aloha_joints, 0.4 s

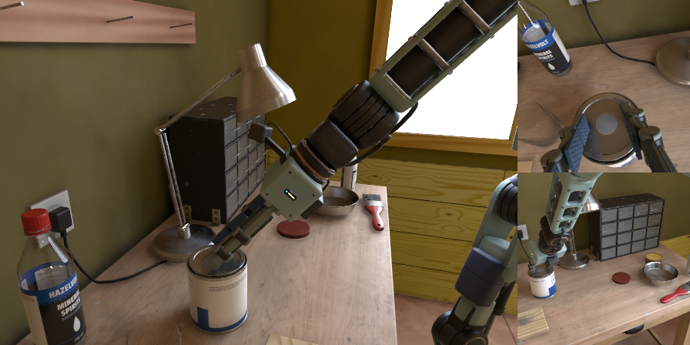R joints -24 63 -34 91 141 3 84, 728 -87 901, 59 -33 -74, -48 -88 1, 44. Torso joints 438. Camera 853 383 1192, -34 -88 -33, -93 36 1
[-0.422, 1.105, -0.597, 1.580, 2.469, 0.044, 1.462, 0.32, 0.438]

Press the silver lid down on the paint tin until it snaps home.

[-0.407, 1.102, -0.580, 1.571, 2.458, 0.034, 1.460, 0.31, 0.437]
